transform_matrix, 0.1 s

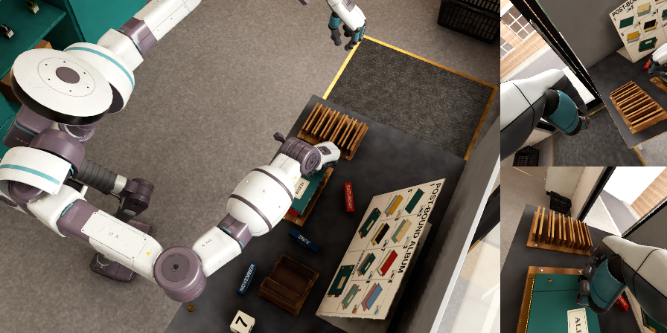R 832 143 907, -1 -1 -100, 69 73 -1, 3, tips 24 40 133, 27 72 135, 9 55 86. L 819 476 1124, -1 -1 -100, -97 26 0, 2, tips 21 -41 153, 24 -74 155, 9 -54 92. Base. Camera 845 -683 2372, -14 47 -87, 97 25 -1
right matrix: -0.728 0.686 -0.013 0.832 0.686 0.728 -0.007 0.143 0.004 -0.014 -1.000 0.907; gripper: 0.003; thumb: 0.024 0.040 0.133; index: 0.027 0.072 0.135; middle: 0.009 0.055 0.086
left matrix: -0.256 -0.967 -0.006 0.819 -0.967 0.256 -0.010 0.476 0.011 0.004 -1.000 1.124; gripper: 0.002; thumb: 0.021 -0.041 0.153; index: 0.024 -0.074 0.155; middle: 0.009 -0.054 0.092
base: 0.000 0.000 0.000

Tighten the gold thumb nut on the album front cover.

right matrix: -0.484 0.875 -0.008 0.830 0.875 0.483 -0.009 0.142 -0.004 -0.011 -1.000 0.907; gripper: 0.000; thumb: 0.025 0.048 0.130; index: 0.029 0.064 0.131
left matrix: -0.256 -0.967 -0.006 0.819 -0.967 0.256 -0.010 0.476 0.011 0.004 -1.000 1.123; thumb: 0.022 -0.041 0.153; middle: 0.009 -0.054 0.093
